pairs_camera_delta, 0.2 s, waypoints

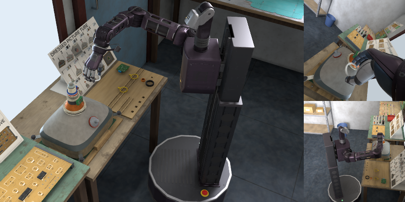R -259 -111 1635, -7 72 69, -46 59 -66, 41, tips 12 12 105, 18 66 105, 4 66 105, -10 72 102, -23 62 91. Base. Camera 2067, 3 -72 -70

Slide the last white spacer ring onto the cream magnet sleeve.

position x=-32 y=-5 z=-48 rotation rx=-0.6 ry=+7.2 rz=+7.6 grip=-15 thumb thumb_x=-1 thumb_y=+5 thumb_z=-1 index index_x=-1 index_y=-2 index_z=+0 middle middle_x=+0 middle_y=-1 middle_z=+0 ring ring_x=+0 ring_y=+0 ring_z=+0 little little_x=+0 little_y=+0 little_z=+0 | base forward=+0 left=+0 turn_left=+0.0
